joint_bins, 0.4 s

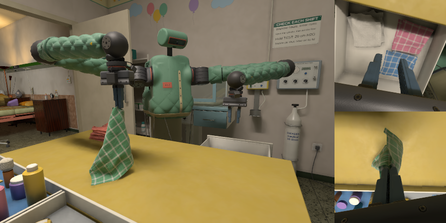R joints 116 61 -112 115 101 -86 -102, 692 -341 1073, 0 0 -100, 46 89 0, 2. L joints 98 60 -104 135 85 -78 32, 563 216 952, 6 -6 -100, -67 -74 0, 29. Torso joints 652. Base. Camera 1330 -298 1143, -97 20 -16, 21 98 -2

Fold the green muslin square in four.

137 109 133 125 143 124 150 0 128 128 128 128 128 128 128 66 128 128 128 128
